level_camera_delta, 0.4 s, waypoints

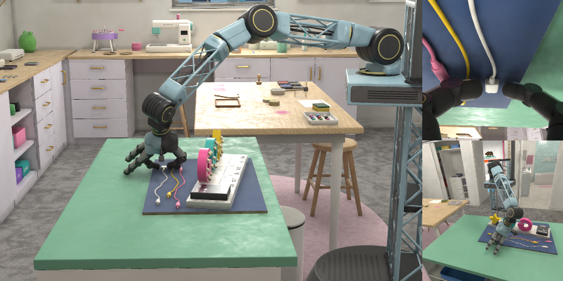R -172 627 2076, -1 86 51, -100 0 -1, 24, tips 0 -25 158, 30 125 157, 0 23 160, -30 124 157. Camera 1445, 0 25 97, 100 1 0

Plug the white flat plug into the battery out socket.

R500500500501500500491t500505500i500500500m500495500r500500500
